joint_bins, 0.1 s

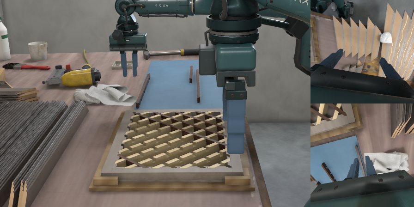R joints 87 46 -84 43 -95 91 -91, 580 -471 120, 0 0 -100, 100 -2 0, 20. L joints 1 96 22 114 106 -108 27, 328 420 266, 0 -1 -100, 1 100 -1, 110. Torso joints 364. Base. Camera 379 1089 516, 8 -95 -30, -100 -7 -4

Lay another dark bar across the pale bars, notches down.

128 128 128 127 128 128 127 47 128 129 128 128 129 129 128 255 128 128 124 128
